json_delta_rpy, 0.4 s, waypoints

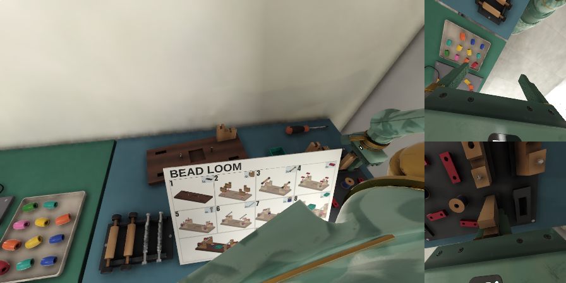R 168 -661 29, 0 0 -100, 92 -39 0, 15. L 342 310 310, -7 0 -100, -99 16 7, 110. Base. Head -31 50. Camera 105 -39 612, 55 -32 -77, -51 -86 0

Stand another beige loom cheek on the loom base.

{"right": {"position": {"x": 1.0, "y": 1.2, "z": 25.7}, "grip": 0.00}, "left": {"position": {"x": -0.1, "y": 0.0, "z": 0.0}}, "head": {"pan": -0.1, "tilt": -0.1}}
